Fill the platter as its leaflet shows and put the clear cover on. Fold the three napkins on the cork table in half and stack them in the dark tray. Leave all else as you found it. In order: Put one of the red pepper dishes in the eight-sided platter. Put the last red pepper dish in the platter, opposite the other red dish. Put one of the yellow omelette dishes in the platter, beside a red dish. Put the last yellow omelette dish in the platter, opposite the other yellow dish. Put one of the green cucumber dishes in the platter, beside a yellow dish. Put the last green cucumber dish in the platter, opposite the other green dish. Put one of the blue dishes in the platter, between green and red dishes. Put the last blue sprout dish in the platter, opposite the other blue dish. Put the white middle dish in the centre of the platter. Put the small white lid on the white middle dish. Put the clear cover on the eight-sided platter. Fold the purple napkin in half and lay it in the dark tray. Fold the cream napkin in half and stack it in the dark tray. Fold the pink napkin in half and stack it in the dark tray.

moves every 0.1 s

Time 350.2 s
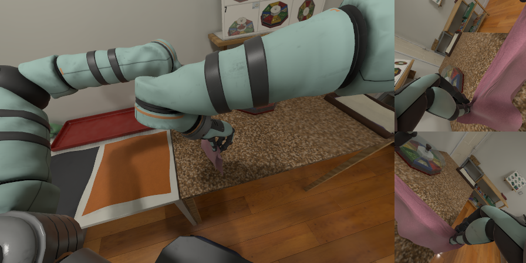C548 R509572295500600500597500523000t513532606i518542605m505543607e553507267 L497571343494597524403500477000t511468604i518460605m504459606e408527303 E520536

R501496498
hold
hold
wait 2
B501499500
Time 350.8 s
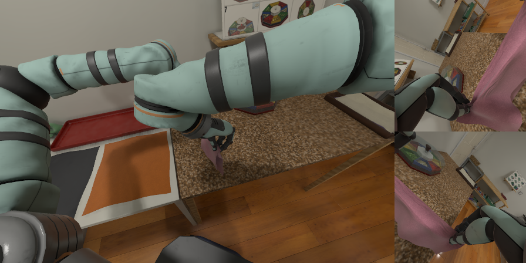C548 R509571295500600500597500523000t513532606i518542605m505543607e553507267 L497572343494597524403500477000t511468604i518460605m504459606e408527303 E520536

B503495500
B506490500
B510484500
B514479500
